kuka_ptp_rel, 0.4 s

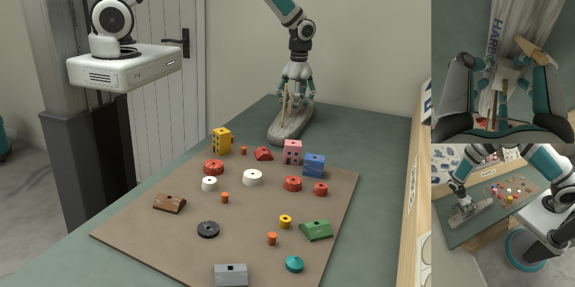R joints -38 48 86 0 45 76, 537 380 898, 0 0 -100, 79 -61 0, 65, tips 0 -39 146, 41 -13 147, 23 32 146, -26 35 146, -37 -12 146. Torso joints 730. Base. Camera 741 -794 1292, -36 82 -44, 91 41 1

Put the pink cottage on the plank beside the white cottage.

PTP_REL {A1 0.06, A2 -2.18, A3 0.41, A4 -0.01, A5 1.75, A6 -0.05}
GRIP(62.8)
SET_index({index_x -1.2, index_y 0.9, index_z 0.0})
SET_ring({ring_x 2.5, ring_y -2.4, ring_z 0.1})
